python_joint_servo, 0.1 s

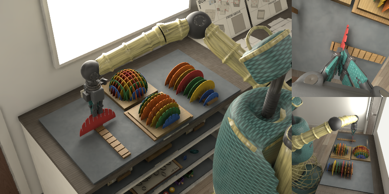R joints 119 -12 68 76 126 74 -16, 652 363 883, 0 0 -100, -100 -5 0, 2. Torso joints 451. Base. Camera -450 907 2063, 59 -44 -67, -60 -80 0
arm.servo_j([2.080, -0.206, 1.191, 1.325, 2.201, 1.283, -0.283])
arm.gripper.move(0.002)
torso.move(0.451)
base.move(0.000, 0.000, 0.000)

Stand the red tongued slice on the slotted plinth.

arm.servo_j([2.085, -0.204, 1.197, 1.322, 2.205, 1.292, -0.285])
arm.gripper.move(0.000)
